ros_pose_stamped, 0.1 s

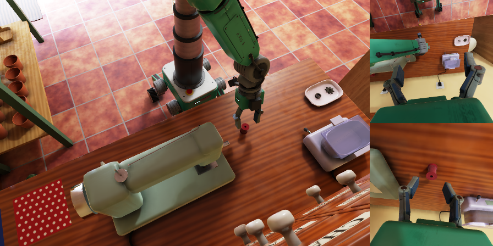R 568 -92 66, 33 -8 -94, 21 98 -1, 54. L 474 -8 485, 0 0 -100, 0 100 0, 116. Camera 789 -430 789, -40 19 -90, 49 87 -4
right_pose: {position: {x: 0.5682, y: -0.0917, z: 0.0663}, orientation: {x: 0.102, y: 0.980, z: -0.021, w: 0.172}}
right_gripper: {position: 0.0545}
left_pose: {position: {x: 0.4744, y: -0.0084, z: 0.4853}, orientation: {x: 0.000, y: -1.000, z: -0.001, w: 0.001}}
left_gripper: {position: 0.1160}

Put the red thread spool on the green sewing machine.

right_pose: {position: {x: 0.5704, y: -0.0922, z: 0.0618}, orientation: {x: 0.101, y: 0.979, z: -0.020, w: 0.174}}
right_gripper: {position: 0.0544}
left_pose: {position: {x: 0.4739, y: -0.0083, z: 0.4856}, orientation: {x: 0.000, y: -1.000, z: -0.002, w: 0.001}}
